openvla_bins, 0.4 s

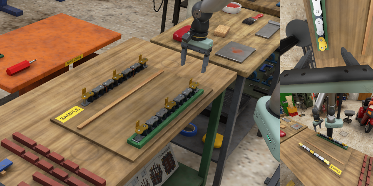R 208 -106 1651, -8 85 52, -83 -35 44, 80. Camera 887, 8 -85 -52

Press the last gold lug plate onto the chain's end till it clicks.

131 103 112 128 128 128 186
